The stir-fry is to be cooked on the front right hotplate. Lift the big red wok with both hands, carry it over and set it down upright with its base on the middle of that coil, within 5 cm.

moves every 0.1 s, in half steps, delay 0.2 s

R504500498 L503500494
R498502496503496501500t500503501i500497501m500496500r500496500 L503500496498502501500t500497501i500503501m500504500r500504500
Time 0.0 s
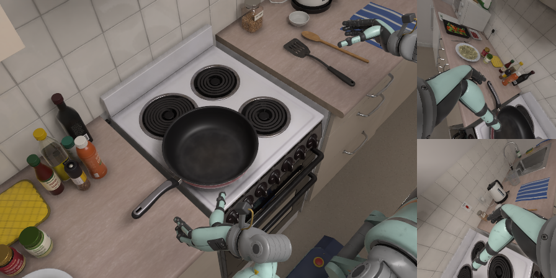C554 R582684467409532526534521592096t515488623i521606624m504606625r487607622e685698461 L482704349479547586587469538096t515512623i521394624m504394625r487393622e503725253

R494504497505490502500t500507501i500493501m500493500r500493500 L499504498496502505500t500493501i500507501m500507500r500507500
R489512497510482501500t500510501i500490501m500490500r500490500 L495512503494502510500t500490501i500510501m500510500r500510500
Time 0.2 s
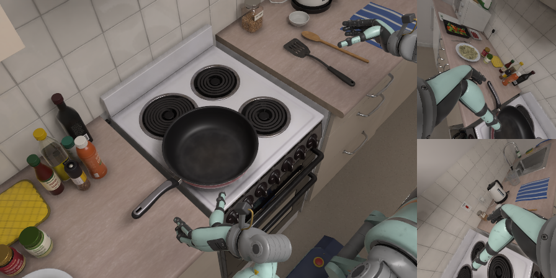C554 R582684467409532526533521592096t515488623i521606624m504606625r487607622e685698461 L482704349480547586587469538096t515512623i521394624m504394625r487393622e503724253

R482520496516474500500t500511500i500489500m500489500r500490500 L492516507492504514500t500489500i500511500m500511500r500511500
R477524495520468498500t500511500i500490500m500489500r500489500 L490520510487506514500t500496500i500502500m500501500r500506500
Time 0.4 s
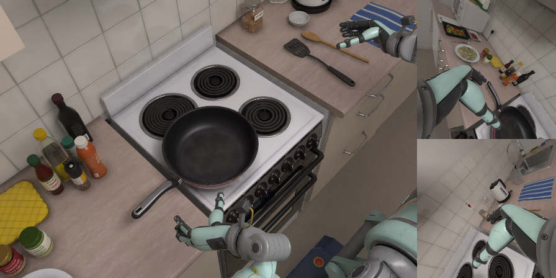C554 R580685467407531522529519594093t515493624i521600626m504601625r488601622e686699461 L481704349479548585588472538093t515507624i521400626m504399625r488398622e503724252

R475524496521468497500t500511500i500490500m500489500r500489500 L489520509485504515500t500488501i500506501m500504500r500506500e510442476
R475526496522468499500t500507500i500497500m500498500r500494500 L488518507486504517500t500498500i500502500m500502500r500501500e516422471
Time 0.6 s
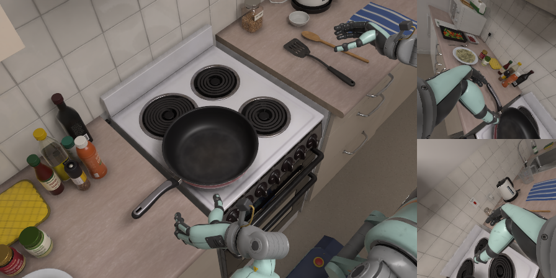C554 R577688466405530511515510598076t515501624i521592625m504593625r488593622e691703459 L479707352478551583591480537079t515500624i521407625m504406625r488406622e504722252

R475526496522468499500t501519500i500490500m500495500r500496500 L487520505488504516500t500497500m500505500r500503500e521406472
R474526494521468497500t500502500i500499500m500498500 L488520502488504516500i500501499m500504500e525392479
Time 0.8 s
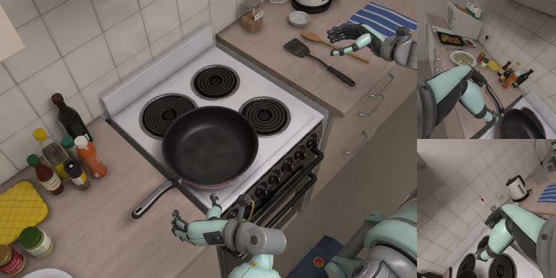C554 R574691466405531505506504600066t515506624i521587626m504588625r488588622e693704459 L478709353476554581592486537075t515496625i521408626m504405625r488408622e504720250

R472526495521468497500t500506500i500496500m500496500 L488518502488504516500t500487500i500505500m500504500e528376485
R470526496523470496500t499493500i500502500r500499500 L489520504488506516500t499500500i500501500m500501500e521390500
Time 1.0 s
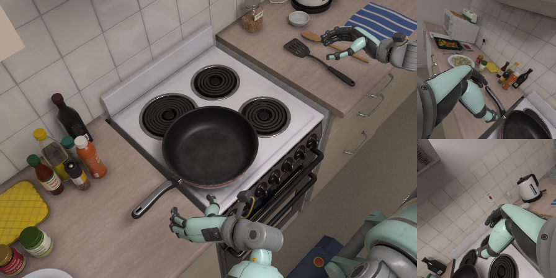C554 R571694465405531496494496600056t515514625i521584626m504587625r488586622e696707458 L476711355474556579593493536072t515496625i521409626m504408625r488409622e506712248

R470524496525470495500m500499500 L489518506486506517500t500502500
R468524492525472495500t500495500 L489518509488506516500
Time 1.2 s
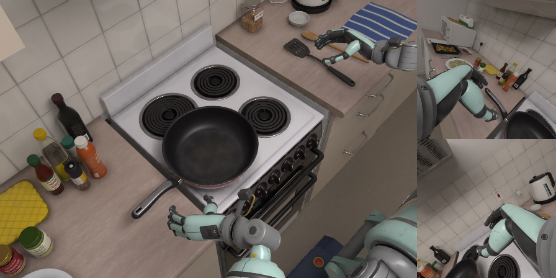C554 R568697465407534487482488598055t515514625i521583626m504585625r488586622e697708457 L475713357472558576594501534064t515491625i521412625m504411625r488410622e509701246

R468526492525472495500 L488518511488506516500
R468528492525472495500 L487518509488506516500
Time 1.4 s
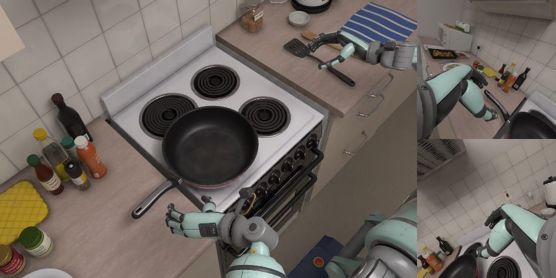C554 R564700464409537480471479593059t515510625i521584626m504584625r488585622e697709457 L474715359470560574594509532069t515494625i521411626m504410625r488410622e510694246

R468528492528474496500 L488520511488504516500
R467528491528474496500 L488518511488504516500
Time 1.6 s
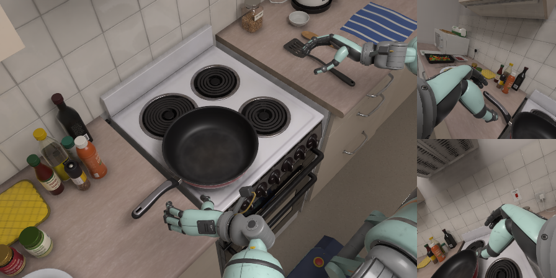C554 R561703463413541474461471587060t515509625i521584626m504585625r488585622e695710458 L472718361468561572594516529070t515496625i521411625m504410625r488410622e509689248

R466528492528474496500 L488518511486506517500
R465528490529476498500 L488518511486506517500
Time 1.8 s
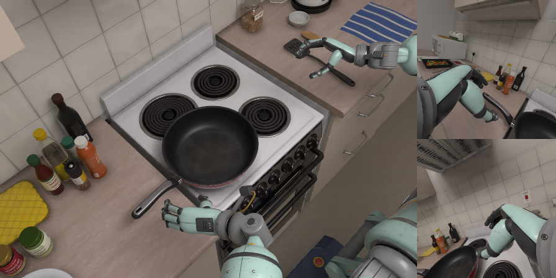C554 R557707462416546470452463579060t515509625i521584626m504584625r488585622e693711459 L470720362465562570594523527070t515496625i521410625m504410625r488410622e509686251

R465528487530476500500 L488518511488504516500
R465530487530476500500 L486518512488504516500
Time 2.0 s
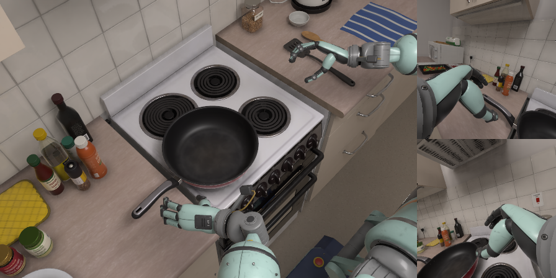C554 R553710462420550467444456570060t515509625i521584626m504585625r488585622e690711461 L469722364463564568593530523070t515496625i521410625m504410625r488410622e507682254

R465532487530476500500 L486518512488504516500
R465534483530476501500 L488518511488504516500e473494551
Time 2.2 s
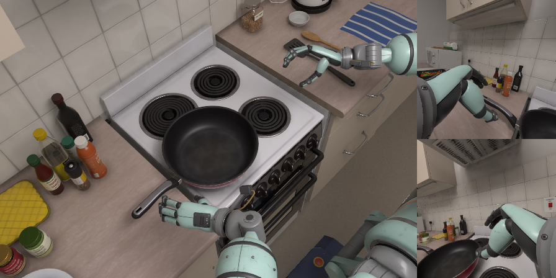C554 R549714461423554466437449559060t515509625i521584626m504584625r488585622e686711462 L467725366460564565591536520070t515496625i521410625m504410625r488410622e506680258

R465532483531478503500 L488518511488504516500e473502549
R464534485531478503500e426434507 L485518510488504516500
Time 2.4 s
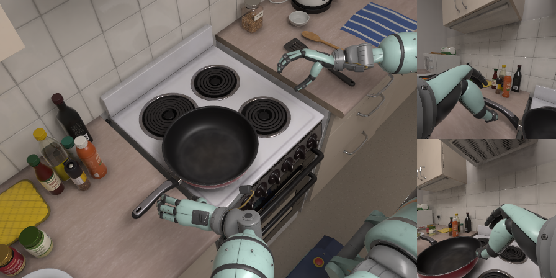C554 R544718459427559465432441543060t515509625i521584626m504584625r488585622e680705464 L465728369456565562588544516070t515496625i521410625m504410625r488410622e503679264

R467534486531478506500e423450506 L488518511486506517500
R469538485529478507500e423470506 L489518513486506517500
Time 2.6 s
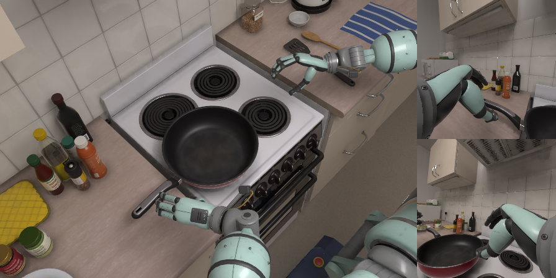C554 R540722459429562467430436530060t515509625i521584626m504585625r488585622e675699464 L463730370453565560586550512071t515496625i521410625m504410625r488410622e502679267

R468538488528478510500e419486506 L487518514486504517500
R469542485528476510500e419500506 L486518512488504516500
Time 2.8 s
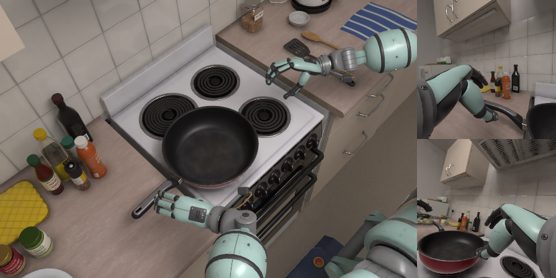C554 R537725458430564467429432520060t515509625i521584626m504584625r488585622e672697464 L462732371451565558583555509071t515496625i521410625m504410625r488410622e501678269

R470542482528476510500 L486518512488504516500
R471542484527476512500 L486518512488504516500
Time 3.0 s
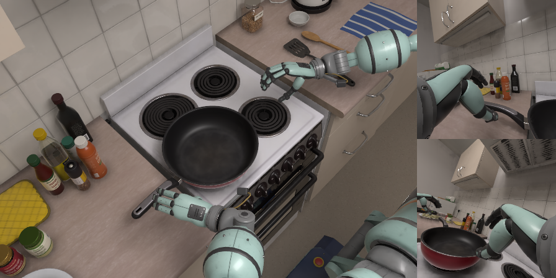C554 R534730457431565468430428506060t515509625i521584626m504584625r488585622e666695465 L460734373448565556580560505071t515496625i521410625m504410625r488410622e500677273

R474542487524474514500 L488518511488506516500
R480536488518478513500 L491514509489504513500
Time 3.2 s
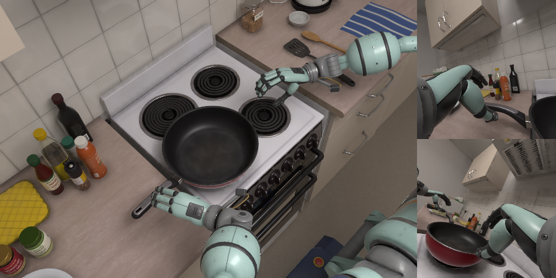C554 R530734455431565469433426492060t515509625i521584626m504585625r488585622e660696466 L458736375445564554576565501071t515496625i521410625m504410625r488410622e499677278

R488524491514486508500 L494510506491502509500
R497512495506494503500
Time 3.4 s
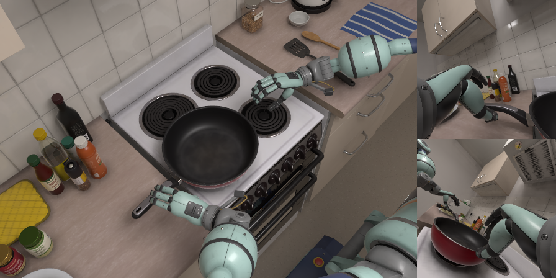C554 R527739454431565468439424479060t515509625i521584626m504584625r488585622e653698466 L457738376443563552572569496071t515496625i521410625m504410625r488410622e497677281

R503502496501498502500 L500498496
hold
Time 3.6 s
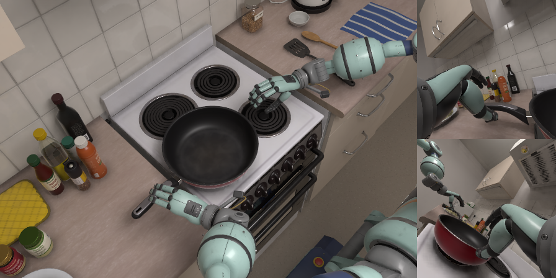C554 R526742454431564467442423473060t515509625i521584626m504584625r488585622e650700466 L456739377441563551570571494071t515496625i521410625m504410625r488410622e497677284

hold
hold
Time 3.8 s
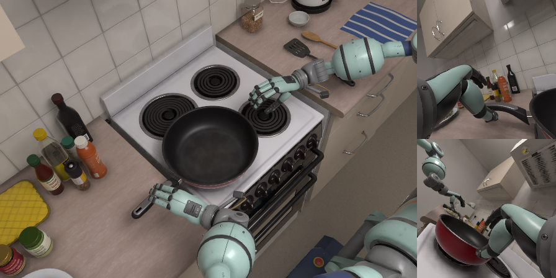C554 R526742454431564467442423473060t515509625i521584626m504584625r488585622e649700466 L456739377441563551570571494071t515496625i521410625m504410625r488410622e497677284

hold
hold
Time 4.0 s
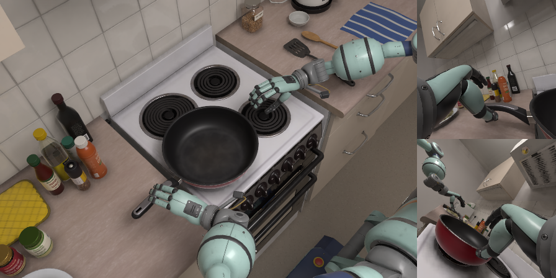C554 R526742454430564467442423473060t515509625i521584626m504584625r488585622e649700466 L456739377441563551570571494071t515496625i521410625m504410625r488410622e497677284

R504496495 L503496494
hold
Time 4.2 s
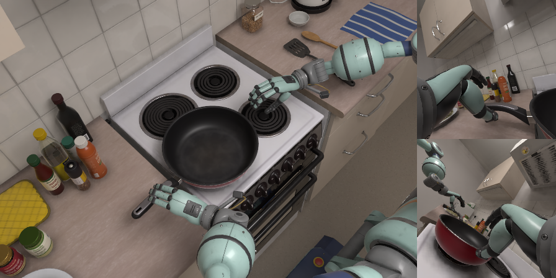C554 R526742454431564467442423473060t515509625i521584626m504584625r488585622e649700466 L456739377441563551570571494071t515496625i521410625m504410625r488410622e497677284

hold
hold
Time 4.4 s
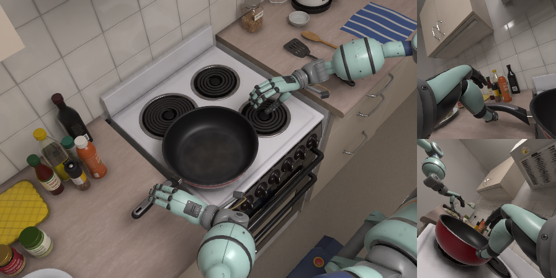C554 R526741453431564467442423473060t515509625i521584626m504584625r488585622e649700466 L456739377441563551570571494071t515496625i521410625m504410625r488410622e497677284

hold
L500496496
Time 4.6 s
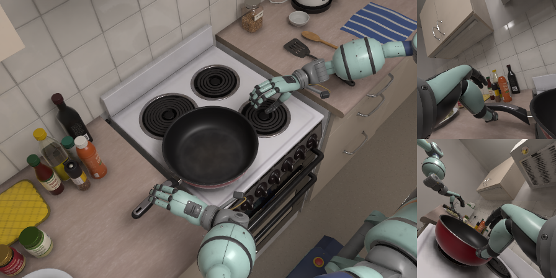C554 R526741453430564467442423473060t515509625i521584626m504584625r488585622e650700466 L456739377441563551570571494071t515496625i521410625m504410625r488410622e497677284

L496494489499498503500
L492490482e499496510
